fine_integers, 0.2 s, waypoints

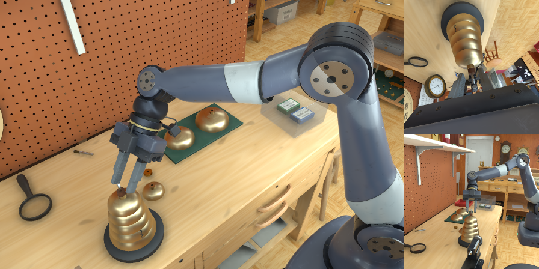R 466 362 198, -17 62 -77, -96 -28 -1, 34. Base. Camera 29 487 715, 58 -46 -67, -63 -77 -2
46640,36177,19810,-20976,15621,7463,3384,0,0,0

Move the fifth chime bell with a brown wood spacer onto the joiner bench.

46327,37141,18614,-20969,15603,7451,3384,3,-2,0
